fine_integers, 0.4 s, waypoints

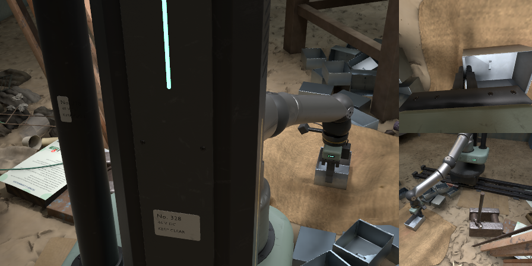R 694 -189 93, 0 0 -100, 100 -10 0, 4. Base. Camera -545 -113 951, 84 20 -51, 23 -97 -2
69360,-18945,9269,23257,21086,-9,422,0,0,0

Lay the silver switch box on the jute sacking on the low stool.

69458,-18959,9267,23256,21086,-8,2422,0,6,0
